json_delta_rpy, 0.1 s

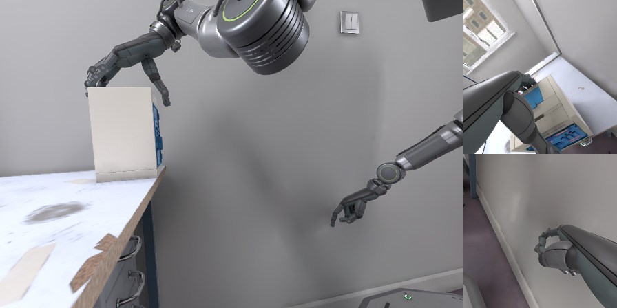R 345 -193 439, 0 0 -100, 100 0 0, 0, tips 39 93 113, 35 131 144, 6 48 76, -12 45 70, -26 45 65. L 643 486 905, 5 7 -100, -52 -85 -8, 114, tips 18 25 140, 25 -137 141, 5 -137 142, -15 -138 137, -33 -130 117. Camera 75 712 799, 71 -70 -7, -70 -71 -5

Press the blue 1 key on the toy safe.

{"left": {"ring": {"ring_x": 0.0, "ring_y": 1.7, "ring_z": 0.6}}}
